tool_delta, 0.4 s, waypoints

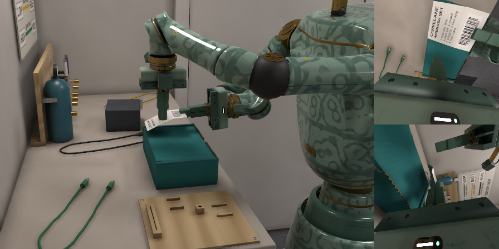R -2 361 1080, -98 8 -20, -8 -100 -1, 0. L -55 338 991, 0 100 -1, 98 0 22, 0. Base. Camera 483, 1 34 94, 100 -2 0

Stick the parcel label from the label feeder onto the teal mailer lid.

R568494482500502501501 L500500500 B500500500
